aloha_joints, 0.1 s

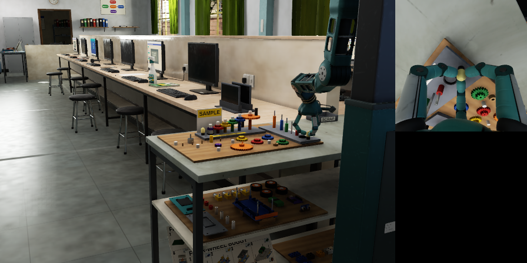R joints 12 2 82 -38 -68 -108, 389 -133 812, -1 0 -100, -25 97 1, 17, tips 0 -16 137, 15 9 136, -15 8 137. Torso joints 813. Base. Camera -960 968 1241, 89 -38 -24, -40 -92 0
[0.218, 0.030, 1.428, -0.661, -1.193, -1.882, 0.12, 0.000, -0.016, 0.137, 0.015, 0.009, 0.136, -0.015, 0.008, 0.137, 0.813, 0.000, 0.000, 0.000]

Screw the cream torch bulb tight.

[0.262, -0.028, 1.492, -0.549, -0.988, -2.200, 0.08, 0.000, -0.014, 0.136, 0.011, 0.007, 0.136, -0.014, 0.007, 0.137, 0.813, 0.000, 0.000, 0.000]
